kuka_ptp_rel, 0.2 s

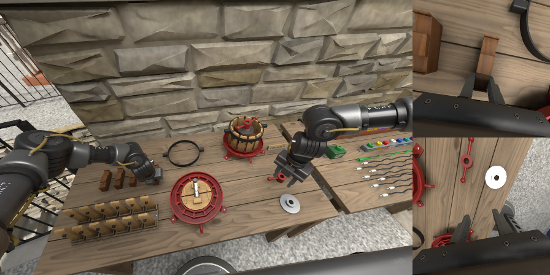R joints 100 53 -123 125 -66 -8 -146, 400 -350 211, -1 1 -100, -83 -56 0, 50. L joints 76 21 -123 82 -43 -22 -28, 559 209 32, 26 1 -97, 4 -100 0, 27. Torso joints 881. Base. Camera 130 -9 778, 68 -8 -73, -12 -99 0

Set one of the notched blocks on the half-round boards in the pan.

R: PTP_REL {A1 0.01, A2 0.04, A3 -0.01, A4 0.07, A5 0.00, A6 -0.04, A7 0.03}
L: PTP_REL {A1 1.27, A2 0.61, A3 0.52, A4 2.07, A5 -1.47, A6 -0.31, A7 1.10}
L: GRIP(15.3)
